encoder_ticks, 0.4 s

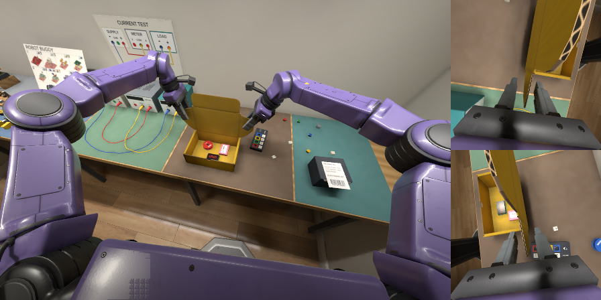R joints 105 27 73 77 104 73 -62, 595 -31 1021, 5 47 -88, 99 -12 0, 36. L joints 113 33 56 61 105 94 -108, 626 240 1019, -3 -27 -96, -99 12 0, 36. Torso joints 755. Base. Camera 123 9 1462, 59 7 -81, 12 -99 0
3246,2353,2878,2919,3231,2876,1342,36,3334,2428,2680,2745,3238,3117,822,36,755,0,0,2048

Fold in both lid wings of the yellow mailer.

3247,2353,2878,2917,3231,2878,1341,5,3335,2427,2679,2744,3238,3119,821,1,755,0,0,2048
